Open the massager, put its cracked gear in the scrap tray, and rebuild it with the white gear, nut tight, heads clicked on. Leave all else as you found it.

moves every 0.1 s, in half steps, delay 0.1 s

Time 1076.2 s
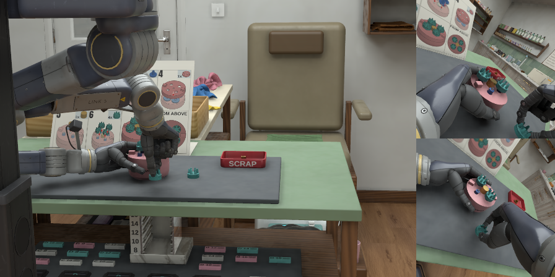C512 R468597649500600499523501597005t515533624i515562625m507544564r491541557l479541552e398548585 L461600676594525478473520406096t515508623i523393624m504397626r488398623l472403606e356588603

R500426529501466502500e526484567
R501430537501466502500e532476572
R500434544499466502500r500502499e532468572
R500438550498466501500 Lt496491501i496509503m501515501
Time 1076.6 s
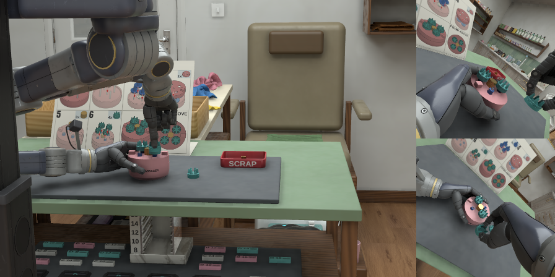C512 R467581656500600499497501600005t515533624i515562625m506545562r490542556l478541551e403544599 L461600676594525478473520406096t516508623i523393624m504397626r488398623l472403606e356588603

R501448558500466500500
R500458565501466502500
R499478567501466502500e545472553
R499508567501466502500
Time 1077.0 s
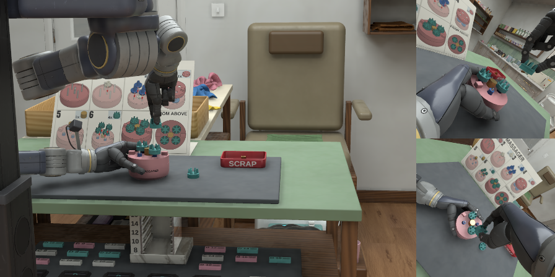C512 R467571670500600498471501596005t515533624i515562625m506545562r490543556l478541551e411537613 L461600676594525478473520406096t515509623i523394624m505397626r488399623l472403606e356588603

R498538555501466502500
R500560535501468502500
R501564516502468501500
R500554506502466501500
